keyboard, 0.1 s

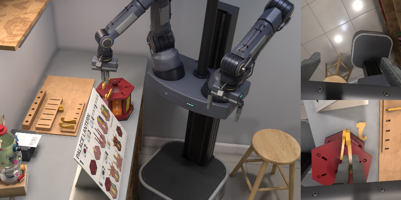R -156 1064 1478, 0 100 0, -100 0 10, 5. L 335 983 1189, 0 100 0, -82 0 58, 110. Base. Camera 1292, 3 62 79, 100 -5 0

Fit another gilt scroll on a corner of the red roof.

R> d7 w1 q4 x5
